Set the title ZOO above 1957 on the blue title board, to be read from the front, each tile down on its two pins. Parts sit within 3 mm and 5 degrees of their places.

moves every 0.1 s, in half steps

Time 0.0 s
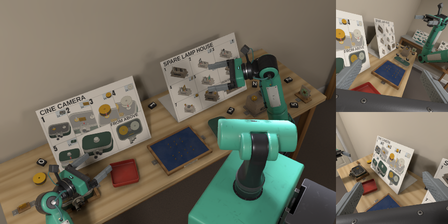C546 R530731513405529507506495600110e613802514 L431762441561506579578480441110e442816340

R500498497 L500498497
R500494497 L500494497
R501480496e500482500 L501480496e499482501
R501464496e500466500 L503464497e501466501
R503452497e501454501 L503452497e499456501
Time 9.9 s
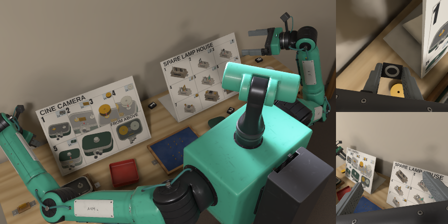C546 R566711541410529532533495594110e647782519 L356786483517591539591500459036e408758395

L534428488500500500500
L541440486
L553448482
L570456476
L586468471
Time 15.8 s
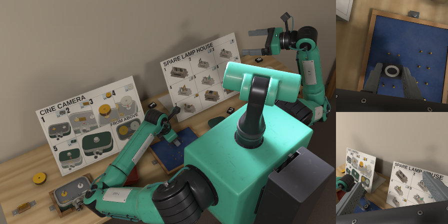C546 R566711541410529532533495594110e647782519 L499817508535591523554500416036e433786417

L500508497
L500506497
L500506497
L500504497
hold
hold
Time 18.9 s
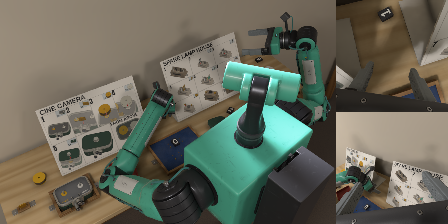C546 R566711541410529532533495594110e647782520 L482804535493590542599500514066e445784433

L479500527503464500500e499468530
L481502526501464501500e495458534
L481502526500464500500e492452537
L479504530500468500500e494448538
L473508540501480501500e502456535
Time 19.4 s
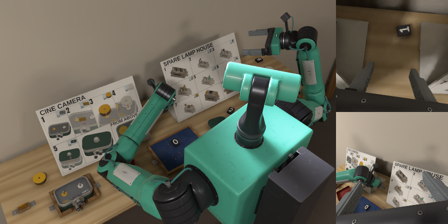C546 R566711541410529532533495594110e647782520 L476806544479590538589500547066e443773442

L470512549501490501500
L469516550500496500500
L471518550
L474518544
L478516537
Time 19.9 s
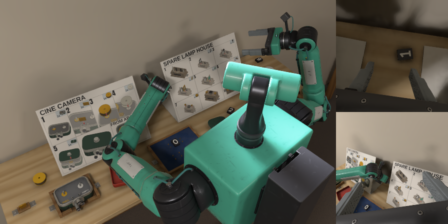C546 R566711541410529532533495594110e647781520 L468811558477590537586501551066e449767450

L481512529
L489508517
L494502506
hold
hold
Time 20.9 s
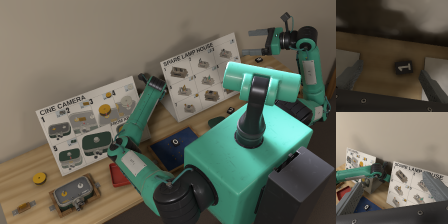C546 R566711541410529532533495594110e647781520 L465816564478590538586500551104e452767453

L497524509
L495524509
L494518506
L497510503e507494507
L497504500e503492506
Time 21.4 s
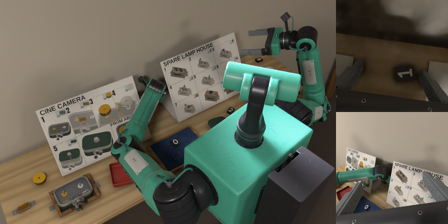C546 R566711541410529532533495594110e647781520 L464822566478590538586500551104e455767454

hold
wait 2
L500496497500500500460
L500496497500500500460
L500498497500500500460
L500498497500500500460
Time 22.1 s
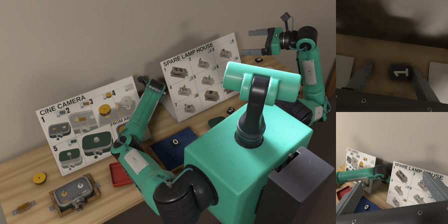C546 R566711541410529532533495594110e647781520 L464822566478590538586500551064e455767455

L500498497500500500465
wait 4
L500498497500500500492
hold
hold
L503484491
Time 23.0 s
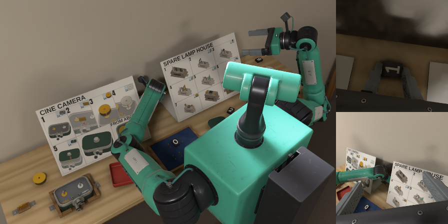C546 R566711541410529532533495594110e647781520 L464822566478590538586500551036e456766455

L507472484
L513468471
L523468458
L527468448
L530470446
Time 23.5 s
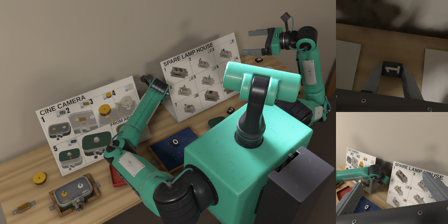C546 R566711541410529532532495594110e647781520 L469814558478590538586500551036e448767450

L530474446
L530474443500502500500
L528478441500508500500
L525482441499516499500
L520486444499526499500
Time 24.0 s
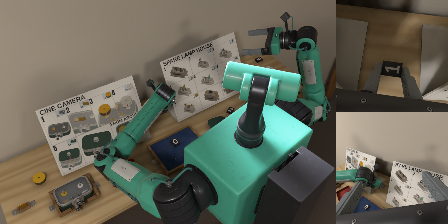C546 R566711541410529532532495594110e647782520 L477808543480590539589500545036e441770442

L517490447499534499500
L517492447499538499500
L516494449500538500500
L514494447500538500500
L513494446499538499500
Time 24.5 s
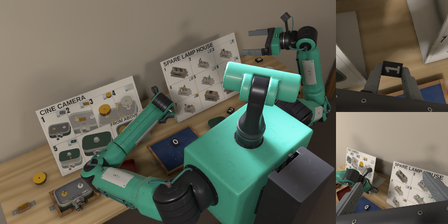C546 R566711541410529532532495594110e647782520 L481806529494590544599500512036e430770431

L513496446499538499500
L510496446499536499500
L510496446500536500500
L510498446500538500500
L511500445500538497500
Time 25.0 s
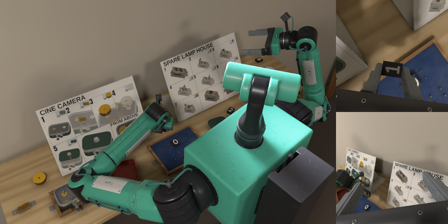C546 R566711541410529532533495594110e647782520 L485805515510590543597500477036e422769420

L510500443500538497500
L510502443500538500500
L511504445500536500500
L511506445499536499500
L511508445499538499500
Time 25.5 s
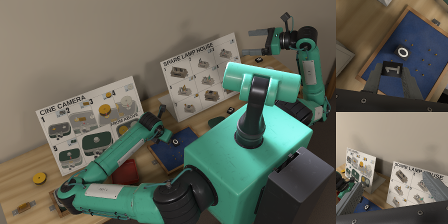C546 R566711541410529532533495594110e647782519 L488806500525590537583500444036e416767409

L513510446500538500500
L514512447500536500500
L516516452499534499500
L515518459499530499500
L512516470500524500500
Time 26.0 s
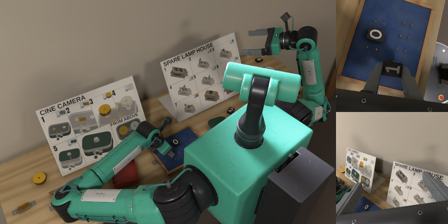C546 R566711541410529532533495594110e647782519 L492811487536590526560499420036e413766402

L509512479500516500500
L505506489500508500500
hold
L500500497
L500498497500500500500
L500498497
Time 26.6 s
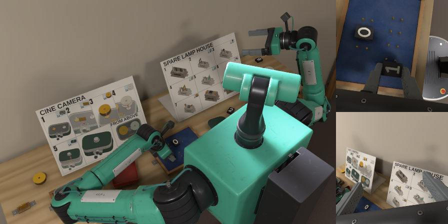C546 R566711541410529532533495594110e647782519 L493813485537590523554499416036e413767401

L503500500
L507502504
L509502505500502500500
L507504504
L507504504
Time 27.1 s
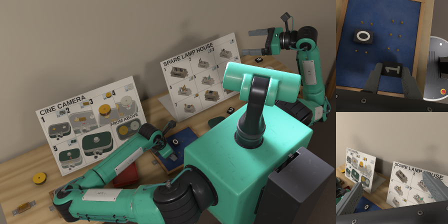C546 R566711541410529532533495594110e647782519 L495814486538590523553499415036e414768403

L507504504
L507504504
L506506503500502500500
L504506501
L503508500
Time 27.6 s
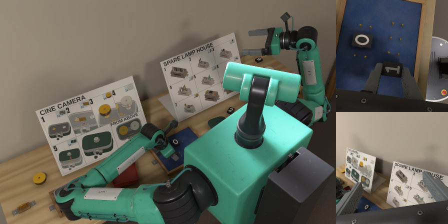C546 R566711541410529532533495594110e647782520 L497816488538590522552499415036e415769405

L500508497
L500508497
L500508497
L500508497
L500508497
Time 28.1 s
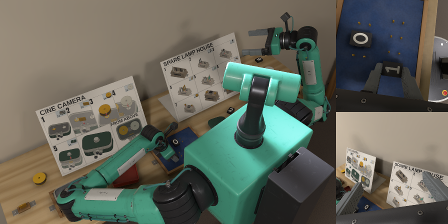C546 R566711541410529532533495594110e647782520 L497818488538590522552499415036e416770405

hold
L500504497
hold
hold
R500498497500500500460 L500502497499500501516
R500502497500500500460 L500498497
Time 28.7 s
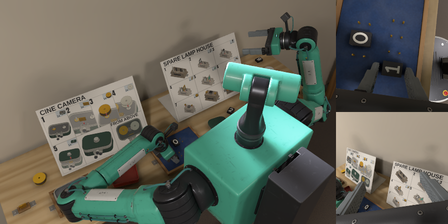C546 R566711541410529532533496594089e647782519 L497819488538590522552499415052e416770404

R497516497498498493460 L500482497
R496536499494496486466 L497466494500498500500
R496558499492494479500 L473460482500490500500
R496574499492492473500 L444458469500484500500
R496582496491490469500 L423460457499478501500
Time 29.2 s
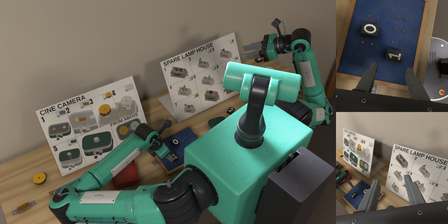C546 R565726541415547525526496596044e649784516 L488809483535590525560499420052e412766399

R497588497489490468500 L411464448499472501500
R501588499489492468500 L407468444499472501500
R503588497491492466500 L405470446499472501500
R503588497492490465500 L405470446499472501500e482452400
R501586499494490466500e541468486 L405472446497472503500
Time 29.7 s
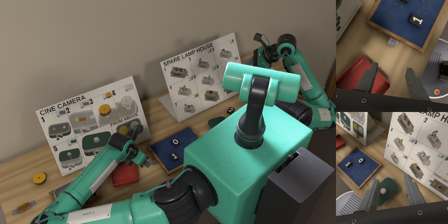C546 R565751541433573513516498599044e655783510 L463801468526591533579500439052e405755371

R503588500494490466500e552450489 L404470444497472503500
R504588498494490466500e542452499 L405470446499472501500
R506586497494492466500 L405472446497472500500
R504584498496492466500 L404472444497472500500
R504578501496492469500 L404472444497472503500
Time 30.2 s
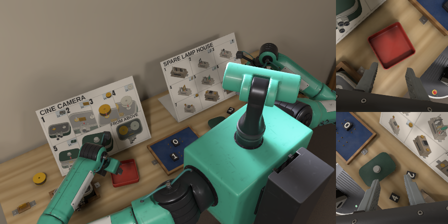C546 R566773541456590504508499600044e664772510 L439794455517592536592499460052e406742345

R506568500498492473500 L405474446497472503500
R506552500498494479500 L405476446497470500500
R504536498498496484500 L407480444497472500500
R503518500500498492500 L412486447499474501500
R501504499 L421492452499476501500
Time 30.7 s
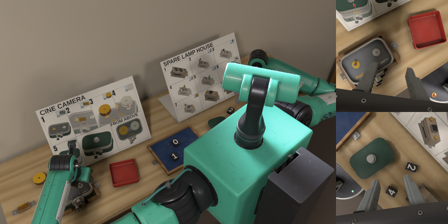C546 R567786542473596501502500600044e666764515 L411788438505592538599499488052e413732326

L437498462499482501500
L457502473499488501500
L477504486
L493500496499498501500
L501498499
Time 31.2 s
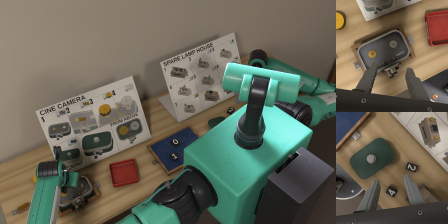C546 R567786542472596501502500600044e666764515 L402788434502593537600500496052e416729322

hold
hold
hold
R503498497 L503500500
hold
R503498497
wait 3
